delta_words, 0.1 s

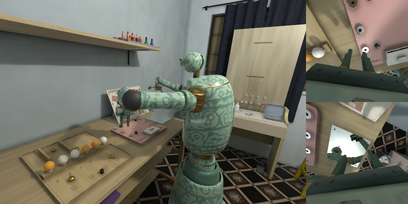R 59 356 1337, 0 100 1, 0 -1 100, 61. L -165 394 864, 0 100 1, 92 0 40, 30. Base. Camera 500, 1 26 97, 100 -5 0

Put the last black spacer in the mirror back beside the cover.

R right 0 tipaway 0 L left 10 down 2 near 66 tipnear 1 ccw 7 B500500500
